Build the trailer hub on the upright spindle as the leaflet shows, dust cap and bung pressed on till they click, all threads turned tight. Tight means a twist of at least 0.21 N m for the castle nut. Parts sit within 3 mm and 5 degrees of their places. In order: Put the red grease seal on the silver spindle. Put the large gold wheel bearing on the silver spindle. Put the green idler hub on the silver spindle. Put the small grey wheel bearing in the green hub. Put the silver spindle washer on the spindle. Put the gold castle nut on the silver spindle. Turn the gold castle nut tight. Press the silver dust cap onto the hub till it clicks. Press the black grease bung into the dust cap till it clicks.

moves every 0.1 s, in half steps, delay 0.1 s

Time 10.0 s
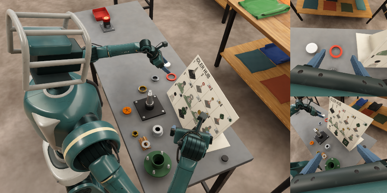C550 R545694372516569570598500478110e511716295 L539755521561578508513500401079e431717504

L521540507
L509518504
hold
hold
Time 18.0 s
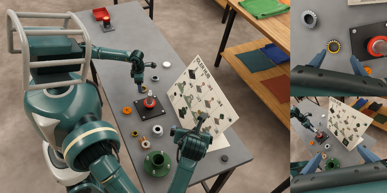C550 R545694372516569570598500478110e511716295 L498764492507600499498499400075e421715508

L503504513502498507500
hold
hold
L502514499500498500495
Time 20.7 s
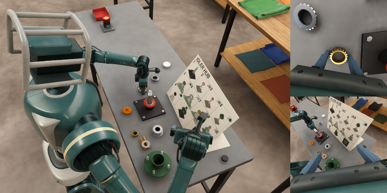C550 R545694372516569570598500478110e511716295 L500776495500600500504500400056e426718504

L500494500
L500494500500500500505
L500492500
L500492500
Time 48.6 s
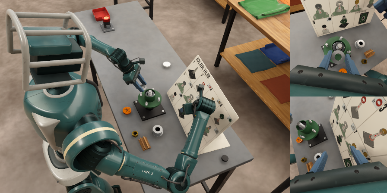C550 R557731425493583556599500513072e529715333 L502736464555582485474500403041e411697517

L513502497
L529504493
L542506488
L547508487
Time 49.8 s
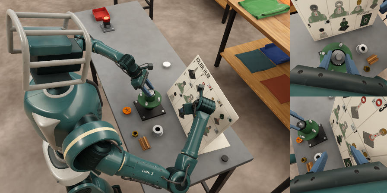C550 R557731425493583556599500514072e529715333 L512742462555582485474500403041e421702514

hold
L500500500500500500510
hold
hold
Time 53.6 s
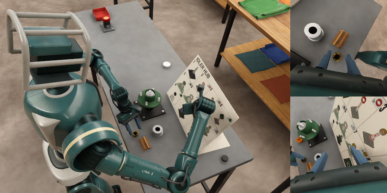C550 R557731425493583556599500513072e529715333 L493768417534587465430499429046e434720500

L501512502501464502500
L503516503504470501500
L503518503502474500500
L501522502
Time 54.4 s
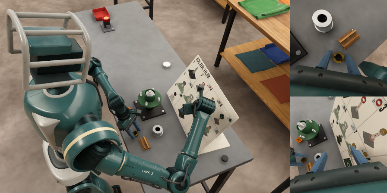C550 R557731425493583556599500513072e529715333 L493775418542588478454500411046e432729494

L498500500500500500460
L498500500500500500460
L500500500502500500460
hold
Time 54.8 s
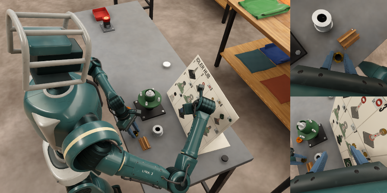C550 R557731425493583556599500513072e529715333 L493775418542588478454500411030e431729494

hold
hold
L500498500
L500484500
L499464504
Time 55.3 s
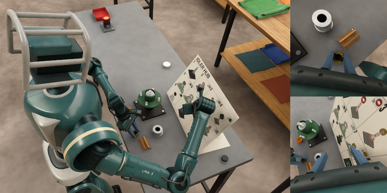C550 R557731425493583556599500513072e529715333 L493775418542588479454501411029e432729494

L497442526500496502500
L495426550500494500500e492456541
L498424565500492500500e483446549
L504426575500490500500
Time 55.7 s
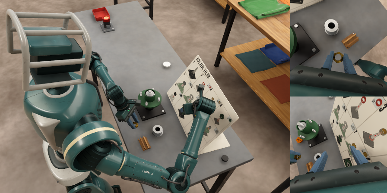C550 R557731425493583556599500514072e529715333 L493761425543588480456500410029e432723499

L511428577500488500500
L522426578500488500500
L528428577501490502500
L534434577501490502500
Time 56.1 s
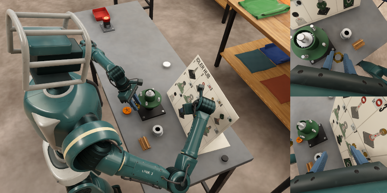C550 R557731425493583556599500514072e529715333 L496744442544588483465500406029e426711509

L535448583500488500500
L530468584500488498500
L522490568500492498500
L513504545500494500500
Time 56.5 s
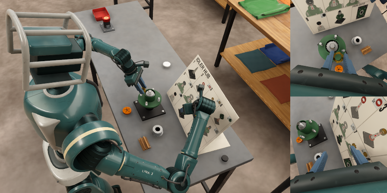C550 R557731425493583556599500513072e529715333 L503734460545588487472500404029e422702513

L505508522
hold
L500500500
hold
hold
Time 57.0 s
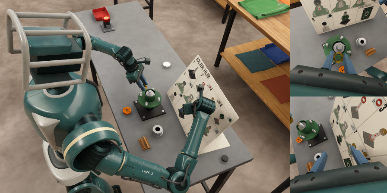C550 R557731425493583556599500513072e529715333 L504735464545588488474500403029e419701514

hold
L511502497
L525504492
L536508488
L540512488
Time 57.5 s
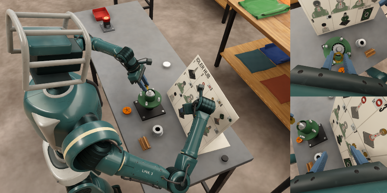C550 R557731425493583556599500513072e529715333 L506736463545588488474500403029e422702513

L527518492
L509520498
L500520500
L498518500
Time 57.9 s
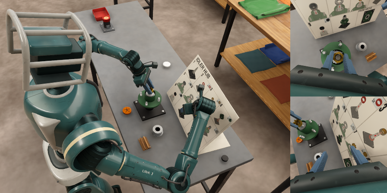C550 R557731425493583556599500513072e529715333 L512739462545588488474500403029e427705511

L500510500
hold
hold
L500502500500500500514
L500500500
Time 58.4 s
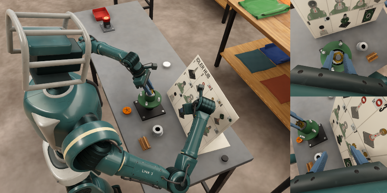C550 R557731425493583556599500514072e529715333 L512741462546588488474500403029e427705511

L500498500
hold
hold
hold
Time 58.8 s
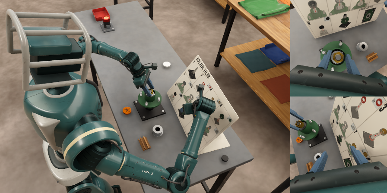C550 R557731425493583556599500513072e529715333 L512741462546588488474500403043e427705511

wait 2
L500500500500498506500
L500500500503494513500
L502502500505490522500
L501504502507488529500
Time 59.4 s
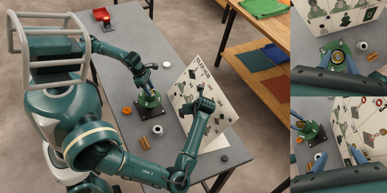C550 R557731425493583556599500513072e529715333 L512741462542590489476500403043e429705510

L500502502506486533500
L496502501506486534500
L493504502506486534500
L493504502504486532500
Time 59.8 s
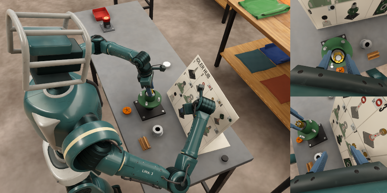C550 R557731425493583556599500513072e529715333 L512741462520598497486499401043e441702506

L496502501504490524500
L496502501502488515500
L498500500500456508500
L500500500500420502500
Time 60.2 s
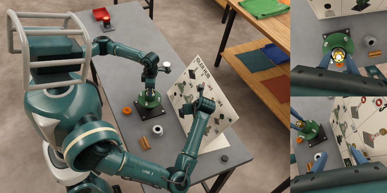C550 R557731425493583556599500513072e529715333 L510742462501600500496500400043e448701502

L500500500500404500500e501488504
L500500500500400500500
L500500500500400500500
L498502500500402500500
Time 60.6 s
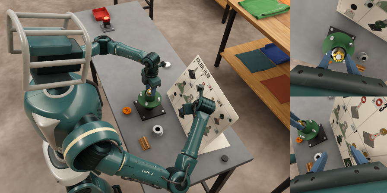C550 R557731425493583556599500513072e529715333 L511742462500600500560500420043e449700502

L500500500500402500500e500494502
L502500500500402500500e501484504
L500500500500402502500
L498500500500408502500
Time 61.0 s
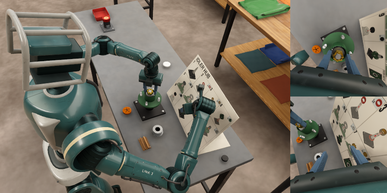C550 R557731425493583556599500514072e529715333 L511742462500600500598500482043e449700502

L500500500500442500500
L502500500500480500500
hold
L500500500
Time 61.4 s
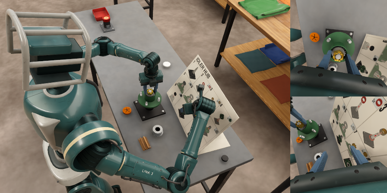C550 R557731425493583556599500514072e529715333 L510742462500600500597500526043e449701502

L500500500500502500460
L500500500500500500460
L500500500500500500460
L500500500500500500465
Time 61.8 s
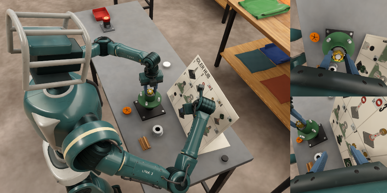C550 R557731425493583556599500513072e529715333 L510742462500600500597500526035e449701502

hold
hold
L502500500500508498500
L502500500500546498500
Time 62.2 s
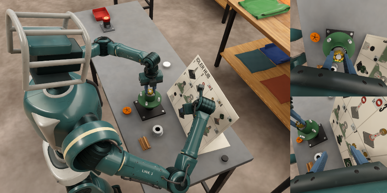C550 R557731425493583556599500514072e529715333 L510742462499600500597501526029e449701502

L502500500500586498500
L502500500500604498500
L502500500499608498500
L502500500499608498500
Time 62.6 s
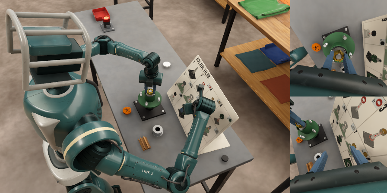C550 R557731425493583556599500513072e529715333 L510742462499600500596501472029e449699502

L502500500499606498500
L500500500498608500500
L500500500498608500500
L500500502498608500500
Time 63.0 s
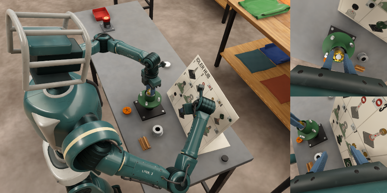C550 R557731425493583556599500513072e529715333 L510742462500600501545501411029e449696503

L500500502498608500500
L500500502498608500500
L500500502498608500500
L500500502498608500500
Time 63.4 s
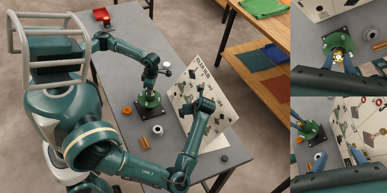C550 R557731425493583556599500513072e529715333 L510742462500600501465501406029e449694504

L500498502498608500500
L500498502500608502500
L500498502500606500500
L501498504500608500500
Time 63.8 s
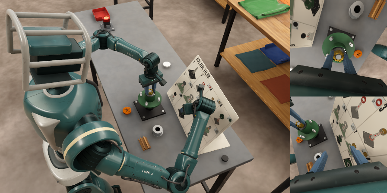C550 R557731425493583556599500513072e529715333 L510742462500600500407500462029e449692504

L501498504500608502500
L501498504500606500500
L501498502500608500500
L501498502500606500500
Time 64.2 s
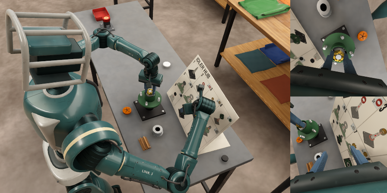C550 R557731425493583556599500514072e529715333 L510742462500600500410500543029e449690505

L501498502500608500500
L501498502500606500500
L501498502500608500500
L501498502500610500500
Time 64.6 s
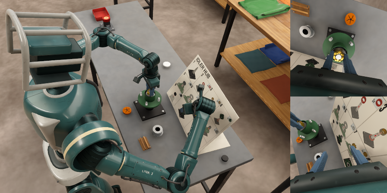C550 R557731425493583556599500514072e529715333 L510742462500600500469500595029e449688505

L501498502500602500500
L501498502500562500500
L502498500500520500500
hold
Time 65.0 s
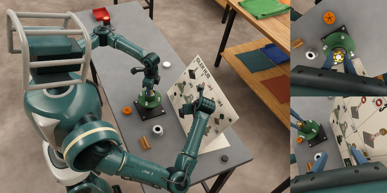C550 R557731425493583556599500513072e529715333 L510742462500600500536500593029e449687505

hold
L502498500500500500514
hold
hold
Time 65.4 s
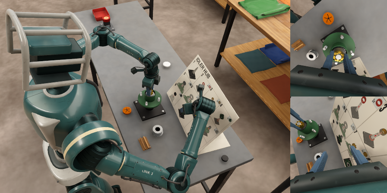C550 R557731425493583556599500514072e529715333 L510742462500600500537500593033e449687505

hold
L500500500500474500500
L500500500500432500500
L500500500500404500500
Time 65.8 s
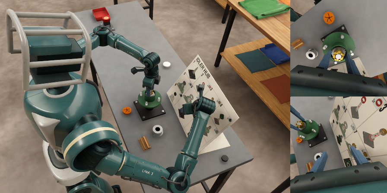C550 R557731425493583556599500513072e529715333 L510742462500600500530500595043e449687505

L500500500500396500500
L500500500500396500500
L500500500500396500500
L500500500500394500500
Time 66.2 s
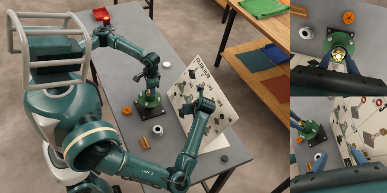C550 R557731425493583556599500513072e529715333 L510742462500600500456500590043e449689505

L500500500500394500500
L500500500500396500500
L500500500500394500500
L500500500500394500500
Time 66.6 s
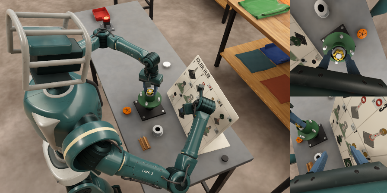C550 R557731425493583556599500513072e529715333 L510742462500600500405500530043e449690505

L500500500500394500500
L500500500500394500500
L500500500500394500500
L500500500500394500500e500502500
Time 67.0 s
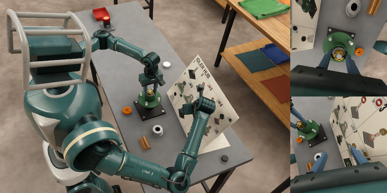C550 R557731425493583556599500513072e529715333 L510742462500600500412500452043e449692504

L500500500500394500500
L500500500500396500500
L500500500500396500500
L500500500500394500500
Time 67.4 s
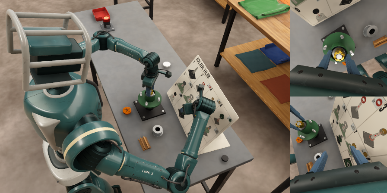C550 R557731425493583556599500513072e529715333 L510742462500600500473500404043e449694504

L500500500500396500500
L500500498500396500500
L500500500500394502500
L500500500500394502500
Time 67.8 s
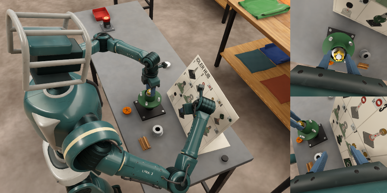C550 R557731425493583556599500514072e529715333 L510742462500600500551500414043e449696504

L500500500500394500500
L500500500500396500500
L500500500500396500500
L500500500500418500500
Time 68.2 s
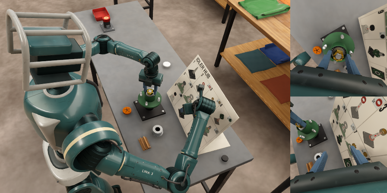C550 R557731425493583556599500514072e529715333 L510742462500600500597500477043e448699503

L500500500500460500500
hold
hold
L500500500500502500460
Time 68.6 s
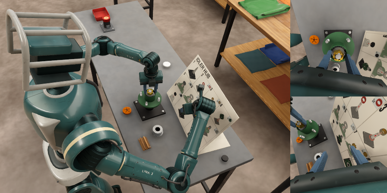C550 R557731425493583556599500514072e529715333 L510742462500600500599500515043e448700502

L500500500500500500460
L500500500500500500460
hold
hold
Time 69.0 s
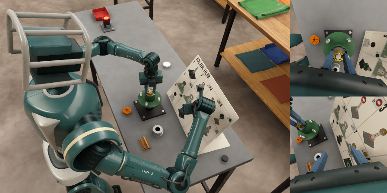C550 R557731425493583556599500514072e529715333 L510742462500600500599500515030e448700502

hold
L502500500500508500500
L502500500500544500500
L502500500500584500500
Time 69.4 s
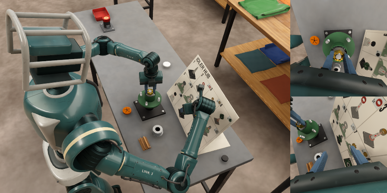C550 R557731425493583556599500514072e529715333 L510742462500600500600500508029e448700502

L502500500500604500500
L502500500500608500500
L502500500500606500500
L500500500500606498500
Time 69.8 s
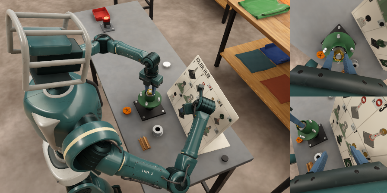C550 R557731425493583556599500513072e529715333 L510742462500600500577500436029e449698503

L500500500500606498500
L500500502500606500500
L500500502500606500500
L500500502500604500500
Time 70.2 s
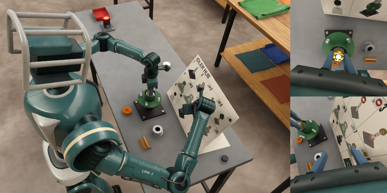C550 R557731425493583556599500513072e529715333 L510742462500600500507500400029e449695504

L500500502500604500500
L500500502500606500500
L500500502498606500500
L500500502498606500500
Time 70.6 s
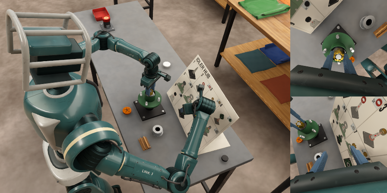C550 R557731425493583556599500513072e529715333 L510742462500600500433500426029e449693504

L500500502500606500500
L500500502500606500500
L501500502498606500500
L501500504498606500500
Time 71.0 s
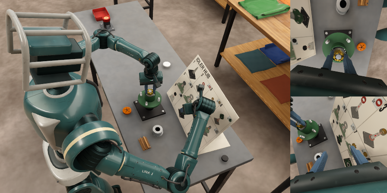C550 R557731425493583556599500514072e529715333 L510742462500600500400500497029e449691505

L501500504500604500500
L501500502500604500500
L501500502500606500500
L501500502500606500500
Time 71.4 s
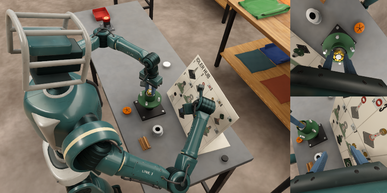C550 R557731425493583556599500514072e529715333 L510742462500600500429500570029e449689505

L501500502500606500500
L501500502498606500500
L501500502498604500500
L501500502500598500500
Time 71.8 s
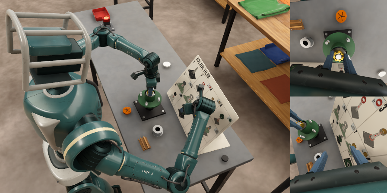C550 R557731425493583556599500514072e529715333 L510742462500600500502500600029e449688505

L501500502500560500500
hold
hold
L502500500500500500500
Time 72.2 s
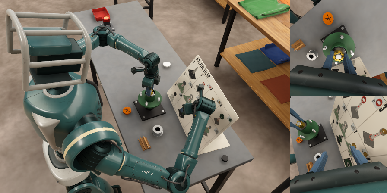C550 R557731425493583556599500513072e529715333 L510742462500600500538500593029e449687505

L502500500500500500514
hold
hold
hold
L500498500500492500500
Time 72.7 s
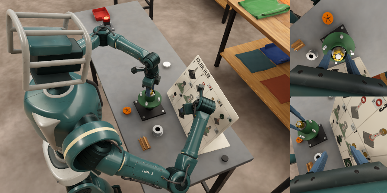C550 R557731425493583556599500513072e529715333 L510742462500600500538500593043e449687505

L500500500500456500500
L500500500500416500500
L500500500500398500500
L500500500500394500500
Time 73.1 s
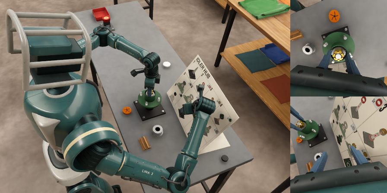C550 R557731425493583556599500513072e529715333 L510742462500600500505500600043e449688505

L500500500500396500500
L500500500500394500500
L500500500500396500500
L500500500500394500500
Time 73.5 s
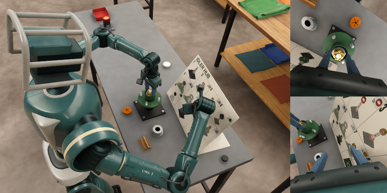C550 R557731425493583556599500513072e529715333 L510742462500600500432500573043e449689505

L500500500500396500500
L500500500500396500500
L500500500500394500500
L500500500500394500500e500500500
